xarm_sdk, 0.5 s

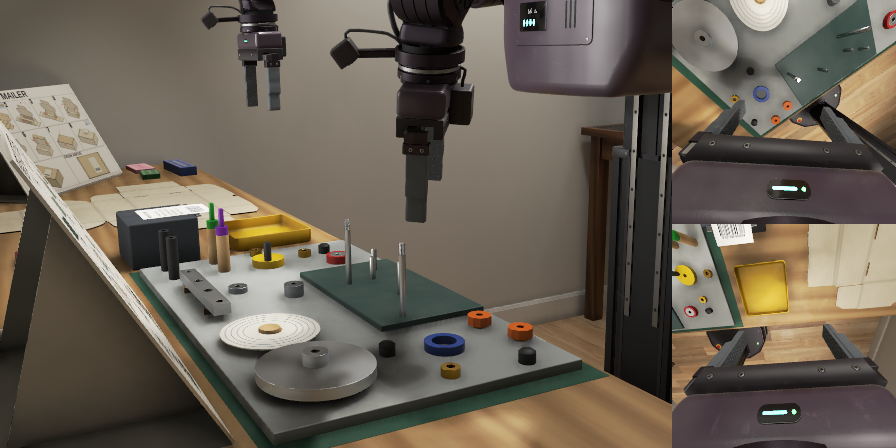R 394 -472 237, 0 0 -100, 0 -100 0, 110. L 434 168 183, -6 -19 -98, -62 -76 18, 110. Base. Camera 862 902 342, -39 -89 -23, -91 41 -3
right.set_servo_cartesian([394.0, -471.6, 237.1, -179.9, 0.1, 0.0])
right.set_gripper_position(850)
left.set_servo_cartesian([433.6, 168.3, 182.7, 169.4, -3.9, -38.4])
left.set_gripper_position(850)
base.move(0.0, 0.0, 0.0)

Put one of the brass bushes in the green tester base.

right.set_servo_cartesian([394.0, -471.4, 237.6, -180.0, 0.0, 0.0])
left.set_servo_cartesian([442.9, 185.7, 191.3, 178.1, -0.9, -43.8])
base.move(-0.2, -0.1, 0.0)
